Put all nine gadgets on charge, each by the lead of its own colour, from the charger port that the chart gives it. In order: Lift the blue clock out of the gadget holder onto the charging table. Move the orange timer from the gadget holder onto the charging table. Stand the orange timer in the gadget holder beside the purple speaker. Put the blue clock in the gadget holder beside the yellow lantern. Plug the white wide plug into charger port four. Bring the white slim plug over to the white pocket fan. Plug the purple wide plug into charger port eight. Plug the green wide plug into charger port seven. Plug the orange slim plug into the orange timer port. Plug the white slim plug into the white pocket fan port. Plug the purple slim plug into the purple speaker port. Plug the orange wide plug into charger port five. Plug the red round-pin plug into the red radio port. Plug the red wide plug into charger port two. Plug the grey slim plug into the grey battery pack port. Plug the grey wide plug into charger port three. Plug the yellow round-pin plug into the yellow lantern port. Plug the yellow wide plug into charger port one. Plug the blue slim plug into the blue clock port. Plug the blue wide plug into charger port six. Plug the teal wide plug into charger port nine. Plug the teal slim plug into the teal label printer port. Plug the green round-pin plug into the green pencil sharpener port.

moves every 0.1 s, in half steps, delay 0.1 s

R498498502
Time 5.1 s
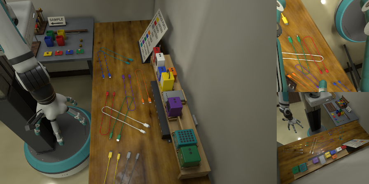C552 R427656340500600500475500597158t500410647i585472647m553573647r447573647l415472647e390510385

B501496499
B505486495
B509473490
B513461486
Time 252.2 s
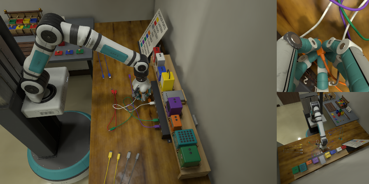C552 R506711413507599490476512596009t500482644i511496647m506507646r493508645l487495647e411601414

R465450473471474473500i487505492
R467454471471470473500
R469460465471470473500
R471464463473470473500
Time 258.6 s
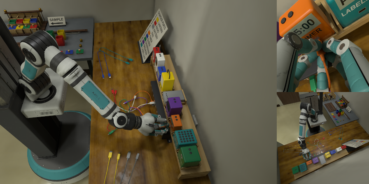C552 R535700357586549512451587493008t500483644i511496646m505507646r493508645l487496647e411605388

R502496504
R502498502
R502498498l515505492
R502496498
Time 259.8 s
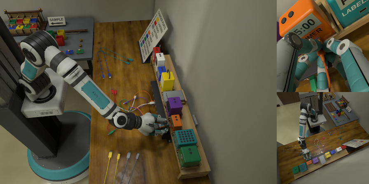C552 R535700358586549512452587493008t500484644i511496646m505507646r493508645l487496647e411605388

Rt500505498i484506490m491487491r509489492l518506489
R504498502t500511494i476508483m486480483r514482485l526508481
R506498502t500514491i471510478m483477478r516479480l531510476
R508498502m483477478r516478480
R508498502t500513492r516479480
R510498502
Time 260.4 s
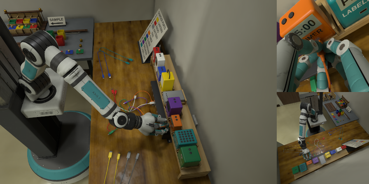C552 R535699358586549512452587494005t500486642i510497646m504507646r494507645l488497647e411605388

R510498502
R512498502
R514498502
R514500502
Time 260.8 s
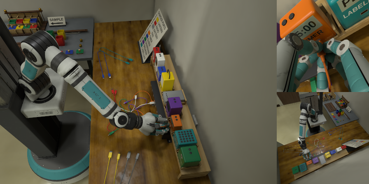C552 R536699358586549512452587493005t500486642i510497646m504507646r494507645l488498647e412606388

hold
hold
R504500502
R498500500
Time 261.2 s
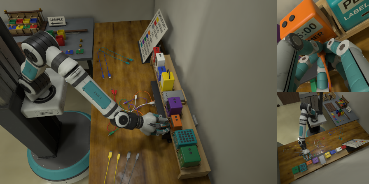C552 R537699358586549512452587493005t500486642i510497646m504507646r494507645l488498647e412606388

R496500500
R494500500
R494500500
R494500500
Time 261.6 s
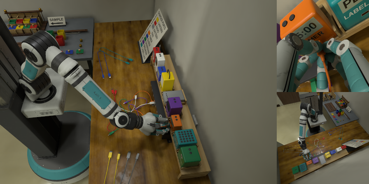C552 R536699358587549512452587493005t500485643i510497646m505506645r494507645l488497647e412605388

hold
hold
hold
R498500500
R502500500m484478479r516480481l530508477
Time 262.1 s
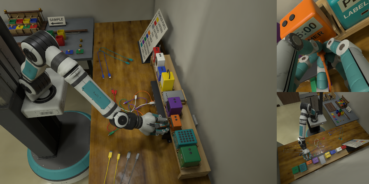C552 R536699358587549512452587493005t500485643i510496646m505506645r494507645l488497647e411605388

Rt500508495i480507485m489485486r511487487l522506484
Rt500500501i497501495m500499496r501500497l505500495
Rt500494504i509497500m507510501r494510502l493497500
Rt500493503i511497500m508511501r493511502l491496500
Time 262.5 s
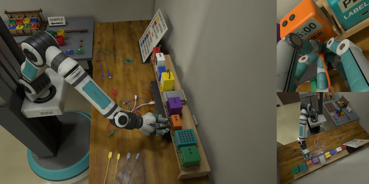C552 R536699358587549512452587493008t500484644i511496645m506508645r493508644l487497646e412605388

Rt500492503i511496502l490496501
Rt500495502i506498501r497504501l495498501
Rt500498501i501500501m501502501
Rt500496501i501500500m502502501r499502500l499499500
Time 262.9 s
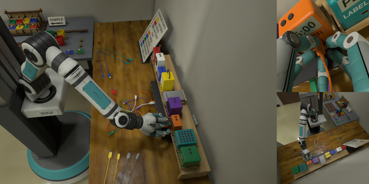C552 R536700358586549512451587493028t500478647i522493647m513518646r487517646l478493647e412605388

R498492500
R498488500m501501500
R494482500t500495501i502499500m501501500r499502500l498500500
R490474500m501501500l498500500
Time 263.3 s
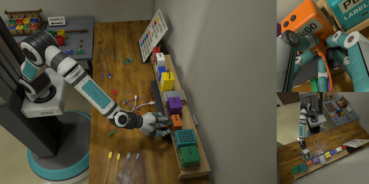C552 R535697358586549512452587493034t500474647i523493646m514519647r486520646l477492647e410604388

R484464500t500495500i503499500m502503500r498503500l497499500
R480458497t500499499
R486470500t500501499
hold
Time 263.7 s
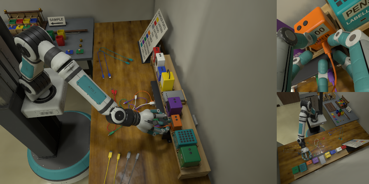C552 R533690357586549512452587493039t500472646i525492646m516522647r484522646l475492647e406601390

hold
hold
R472498495
R440498492
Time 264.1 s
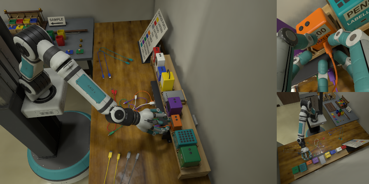C552 R531691357586549512451587493039t500472646i526492646m516522647r484522646l474491647e404601391

R406496488
R388498487500498500500
R402498488
R428500492500500500500
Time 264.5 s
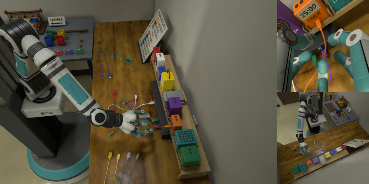C552 R510690354587548512452587493039t500473646i526492646m516522647r484522646l474491647e392595393

R462500497
hold
hold
hold
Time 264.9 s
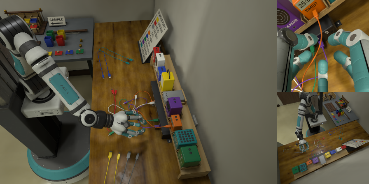C552 R505690354587549512452587493039t500473646i526492646m516522647r484522646l474491647e390594394

B500499500
B500490500
B501475500
B501461500
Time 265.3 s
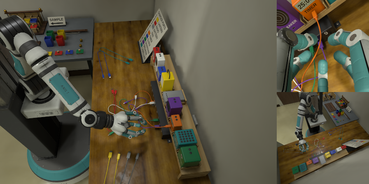C552 R506690350587549512452587493039t500473646i526492646m516522647r484522646l474491647e390594389

B501453500
B501454500
B501463500
B500479500
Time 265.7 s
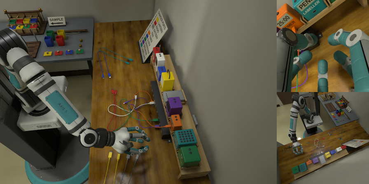C552 R509691330587549512452587493039t500473646i526492646m516522647r484522646l474491647e393594371

hold
hold
hold
hold
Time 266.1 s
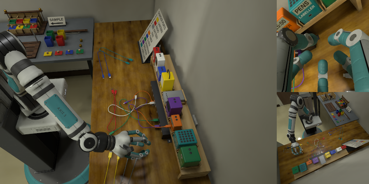C552 R509690329587549512452587493039t500473646i526492646m516522647r484522646l474491647e393594369

hold
hold
hold
R495500524506504502500t500498500i502499500m501502500r499502500l498499500
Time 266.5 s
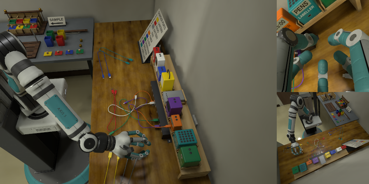C552 R509690329587549512452587493039t500473646i526492646m516522647r484522646l474491647e393594369

R493500548514512504500t500495500i506498500m503505500r497504500l494498500
R492500562530526507500t500494500i506498500m504505500r496505500l494498500
R492502566546538509500m503504500l495499500
R492502564552542511500
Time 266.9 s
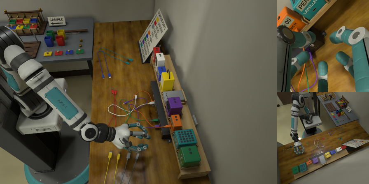C552 R508691341586551507449583521050t500467646i531490646m519527647r481526646l469490647e389592376

R493500558552544511500
R495500552552546509500i501500500
R495500550552546509500
R495500546550546509500
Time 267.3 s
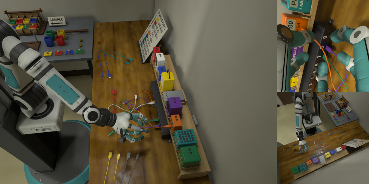C552 R507692353583556499459562567052t500466646i532490646m520528647r480527646l468490647e383590382

R495502544550546507500
R495500542552546507500
R495500540552548507500
R497500540550548505500
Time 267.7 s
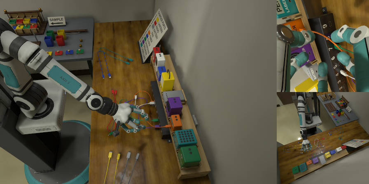C552 R505692362578562493487528595052t500466646i532490646m520528647r480527646l468490647e379590385

R497502538548546505500
R497502532540540505500
R497500526532534505500
R497500524528532503500
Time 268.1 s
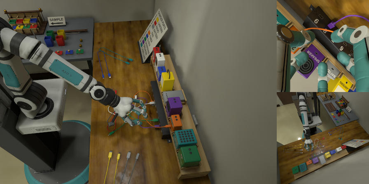C552 R505692370572568489520495598052t500466646i532490646m520528647r480527646l468490647e378589386

R497502526530536501500
R497502532536546501500
R497502538542556499500
R497500538542558501500
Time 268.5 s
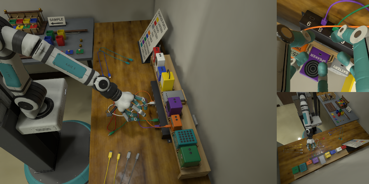C552 R504693377567572483553470579052t500466646i532490646m520528647r480527646l468490647e378589387

R497502536542556501500
R497502536542556501500
R497502534540558501500
R497500536540558503500
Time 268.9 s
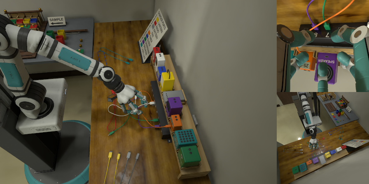C552 R503693384559578479577453543052t500466646i532490646m520528647r480527646l468490647e381590388

R495500536538558503500
R497500536538558503500
R497500536536558503500
R497500536534560505500
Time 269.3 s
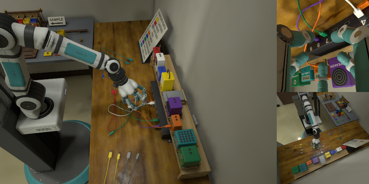C552 R502694392548585479586450492052t500466646i532490646m520528647r480527646l468490647e385590390

R497502536534562507500
R497502538532562507500
R497502538530562509500
R497504540530562509500
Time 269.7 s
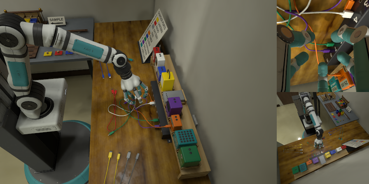C552 R501695401533593481572462442052t500466646i532490646m520528647r480527646l468490647e392592392

R497506542528562511500
R497508542526562515500
R497518544524562517500
R497530544519562520500
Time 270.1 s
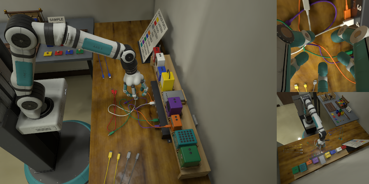C552 R501698411515598488539483410052t500466646i532490646m520528647r480527646l468490647e401595395

R495538536515552520500
R497540526510534514500
R498528514504518508500
R498510504
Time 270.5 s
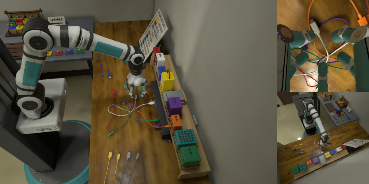C552 R500706417501600492513492401052t500466646i532490646m520528647r480527646l468490647e410599398

hold
hold
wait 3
R498498496
hold
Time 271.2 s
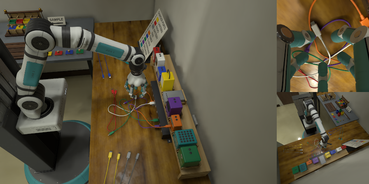C552 R500706417501600493513493401052t500466646i532490646m520528647r480527646l468490647e410599398

hold
R500502500500502500500t500499500
R498514508498510498500i501500500m500501500r499501500l499499500
R496530516494518498500
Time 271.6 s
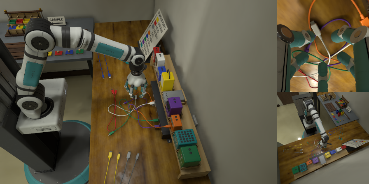C552 R500707418501600492511492401052t500466646i532490646m520528647r480527646l468490647e411600398

R493538520490520500500
R495538520490520500500
R496532512
R498526502500504500500
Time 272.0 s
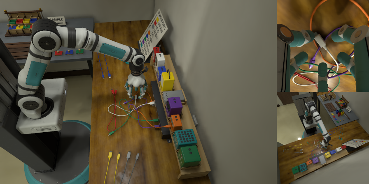C552 R499715422500599486497486401054t500465646i533490647m520528647r479528646l467489647e415603402

R498518498
R498514498
R498508498
R498504498
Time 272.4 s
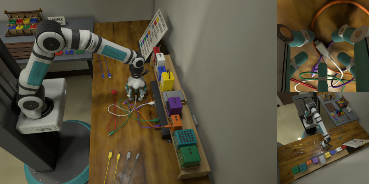C552 R499719422499599486496486401054t500465646i533490647m520528647r479528646l467489647e417604403

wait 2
Rt500501500i498500500m499498500r501499500l502501500
Rt500504500i495501500m497495500r503496500l505502500
hold
Rt500504500i495502500m497495500r503496500l505502500
